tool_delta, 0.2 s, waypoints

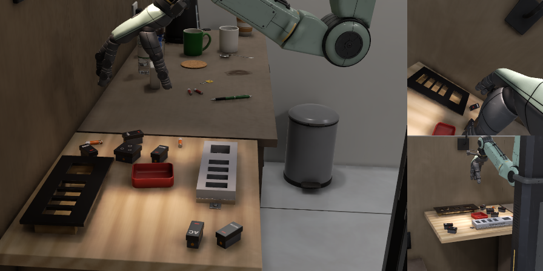R -140 378 1140, 0 100 0, -99 0 16, 115, tips 19 -13 148, 27 125 149, 5 126 150, -16 126 145. Base. Camera 625, 1 40 91, 100 -2 0

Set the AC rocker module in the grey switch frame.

R500497498499500500500 B422500500
